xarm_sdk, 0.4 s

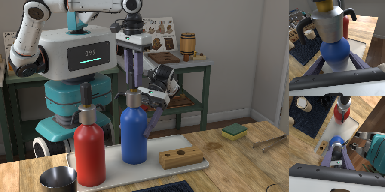R 470 -40 307, 0 1 -100, -100 -2 0, 33. L 470 -40 121, 19 -77 -61, -97 -24 0, 95. Base. Camera 1322 -760 700, -69 62 -37, 67 74 0
right.set_servo_cartesian([470.2, -39.9, 306.8, 179.8, 0.5, -88.9])
right.set_gripper_position(221)
left.set_servo_cartesian([469.6, -40.2, 120.9, 179.9, -52.4, -76.1])
left.set_gripper_position(631)
base.move(0.0, 0.0, 0.0)

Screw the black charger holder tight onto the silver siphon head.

right.set_servo_cartesian([470.5, -40.8, 305.8, 180.1, 0.2, -96.0])
right.set_gripper_position(287)
left.set_servo_cartesian([469.5, -40.0, 121.0, 180.0, -52.4, -76.3])
left.set_gripper_position(557)
